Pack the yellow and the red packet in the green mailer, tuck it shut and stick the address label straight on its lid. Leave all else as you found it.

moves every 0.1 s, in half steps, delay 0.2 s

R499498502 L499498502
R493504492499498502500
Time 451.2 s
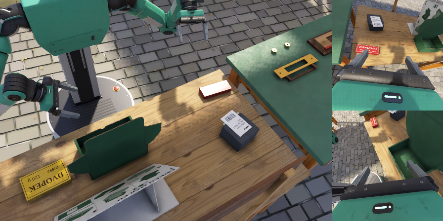C556 R431728418576563519523502403110e325760416 L545726501517558420405489472110e519775589

R486514479498496503500
R473526459497494508500
R462538441496492512500
R456546429495488514500
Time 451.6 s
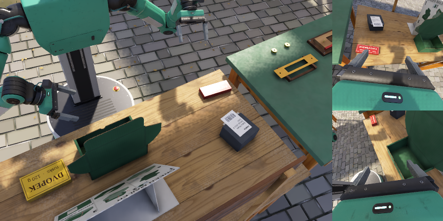C556 R427732411572566521526502403110e322759417 L545726501516558420405489472110e519775589

R454550425492488514500
R454550425492488514500
R454548425493488515500e491488496
R456546423493490515500
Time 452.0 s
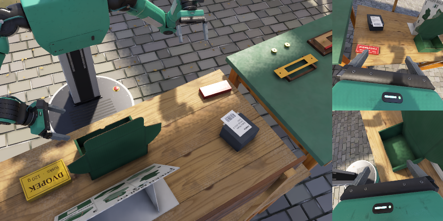C556 R418743394563574523535500406110e316756417 L545726501517558420405489472110e519775589

R456548423493490515500
R454548425492488514500
R454548425492488514500
R454546425493488515500
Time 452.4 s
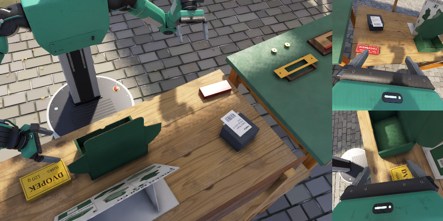C556 R409753379554580525542500409110e315753415 L545726501517558420405489472110e519775589

R456544426493490515500e499464479
R463538439493492512500e499466482
R471526455494494508500
R484514475496496505500
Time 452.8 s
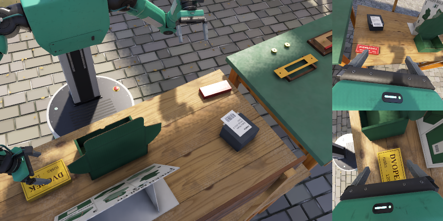C556 R401763363543587525550500413110e315747411 L545726501517558420405489472110e519775589

R494504491
R498500499499500502500
hold
hold
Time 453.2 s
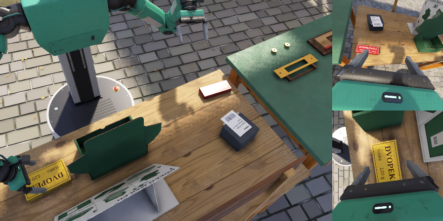C556 R399765359541588525551500414110e316746411 L545726501517558420405489472110e519775589

hold
hold
R499496504
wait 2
R499502502
R498512506
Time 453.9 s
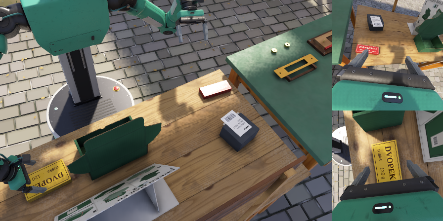C556 R399765359541588524551500414110e315746411 L545726501517558420405489472110e519775589

R498524509
R497538510
R497548513
R497550510
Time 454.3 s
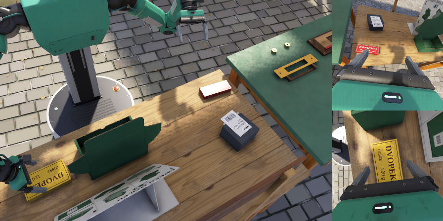C556 R398769360541588524551500414110e314748412 L545726501517558420405489472110e519775589

R499542504
R500534503
R499528502
R499516502
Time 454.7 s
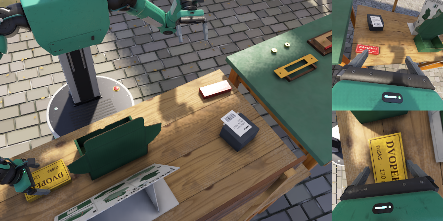C556 R398779362541588525551500414110e313751415 L545726501517558420405489472110e519775589

hold
hold
R499498502500500500493
hold
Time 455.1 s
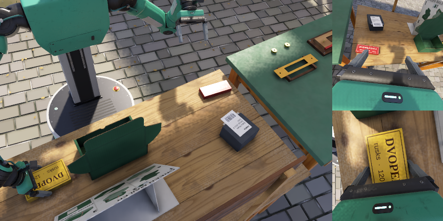C556 R398782362541588525551500414110e313752415 L545726501517558420405489472110e519775589

R497498500500500500493
hold
R499498502500500500493
hold
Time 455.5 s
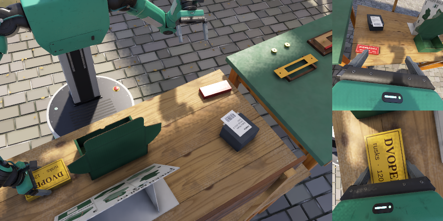C556 R398782362541588525551500414099e313752415 L545726501517558420405489472110e519775589

R499498502500500500493
R499498502500500500504
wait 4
R500480500
R503458502
R513432513500500497500
R523416523
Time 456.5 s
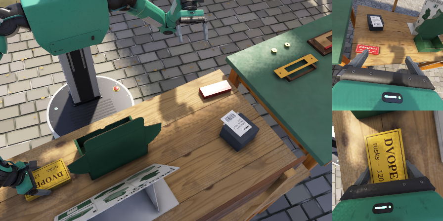C556 R398780362541588525551500414098e313750414 L545726501517558420405489472110e519775589

R537412531502502497500
R550420536502502497500e535494481
R564438541502500497500
R575454547
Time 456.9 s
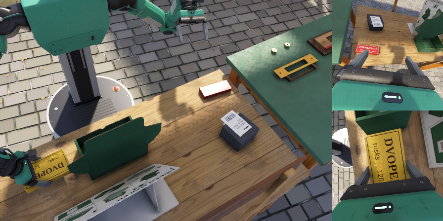C556 R405763367543587525550500414098e317747411 L545726501517558420405489472110e519775589

R581468552501500498500
R581480555
R583490553
R584498552498502499500
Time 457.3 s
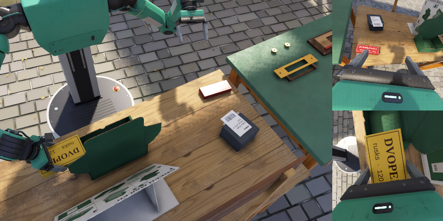C556 R421754378543586526550500414098e328748408 L545726501517558420405489472110e519775589

R586502548497502500500
R588506542499500502500e576512496
R590508537499498502500
R585508530499500502500
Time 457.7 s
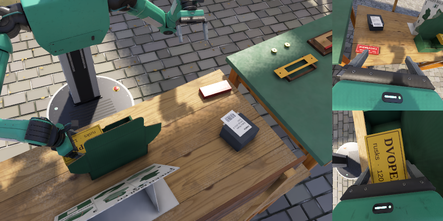C556 R440754389543587524550500413098e342750406 L545726501517558420405489472110e519775589

R566506523
R545504514
R520500507498500499500
R503500502
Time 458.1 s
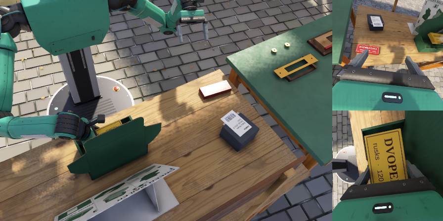C556 R457756394541588524550500413098e355750406 L545727501516558420405489472110e519775589

hold
hold
hold
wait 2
R496496499
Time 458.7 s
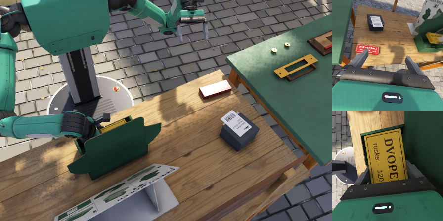C556 R459757395542588524550500413098e356750406 L545727501516558420405489472110e519775589

hold
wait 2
R500518503
R502542504
R500564503500500500500
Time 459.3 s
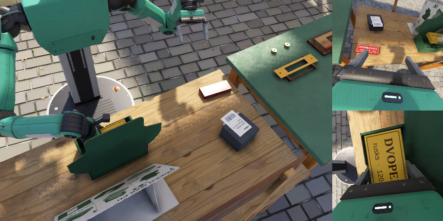C556 R459757395542588524550500413098e356750406 L545727501516558420405489472110e519775589

R497576500e494534521
R497576500e494536521
R499566502500500500500e494528518
R496548502
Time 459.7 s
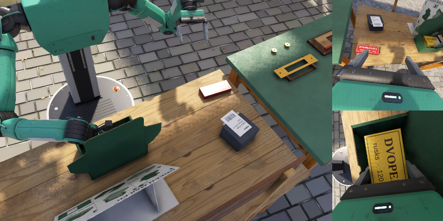C556 R460774395541588524550500413098e354757410 L545727501516558420405489472110e519775589

R496530502500500500510
R497516500
hold
hold
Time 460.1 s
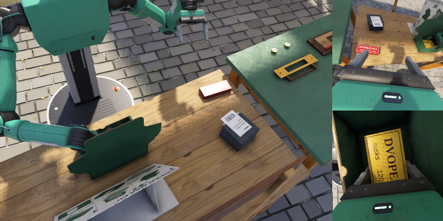C556 R459782395541588524550500413108e353760412 L545726501516558420405489472110e519775589

L497498500
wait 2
R497482500 L502504497501506498500
R497460500 L509510492504514495496
R499432502 L515518487506524495500
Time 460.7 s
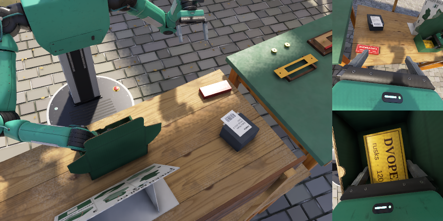C556 R459781395541588524550500413108e353760412 L545727501515558420404489474110e519775589

R499412502 L519526485508532493494
R493404502 L523528483509534492500
R482406501501500496493e503470482 L525528481509534492497
R460414500503500492500e477484490 L525528481509534492500
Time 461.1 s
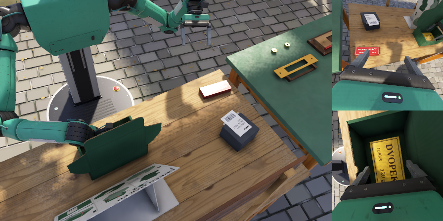C556 R459766395541588524550500413108e355752407 L549732498503562422401494492104e522773589

R440424497507502488493 L523528483509534492500
R434426487507502485500 L523526483509534492500
R437428477507502485493 L523528483509534492495
R447428464507502488500 L526530482509534492500
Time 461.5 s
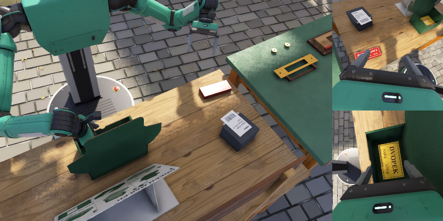C556 R450748394547584526549499413094e346749405 L555739494486568428402500518101e528767589

R454430452507500488493 L525530484509534492500
R460432444508500486500 L525528484509534492500
R465434438508500486493e483454482 L525528484509534492495
R477434432508498486500e496446479 L526528482510534490500e547434498
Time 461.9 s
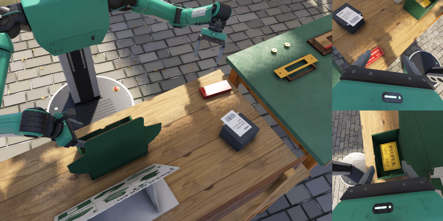C556 R439733385556578529548499412080e340743403 L561746490472574439410503544096e536759587

R490432431508498486493 L526528482507534490500e548424499
R513432440509498484500 L528528483507534490500e544436486
R532436449509498484493 L528530483509534492497e540446470
R535450464507498488500 L528530483509534492500e538454461
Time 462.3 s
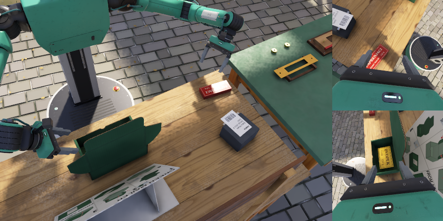C556 R436718370563569535549499413066e343733399 L567753486463580453425504566091e546745585

R527466481503500492493 L527528485509534492500e532464454
R513482493502500497500 L527528485507534490500e530468450
R501492498501500498494 L525526487507532490500e526474449
L521522489506526492500e517486455
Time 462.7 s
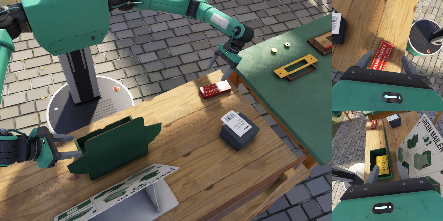C556 R443709363568562539550500414052e352727397 L574761482457585470446502584088e553737576

L513514493505516494500e510496464
L505506496502508497500e504502478
hold
hold
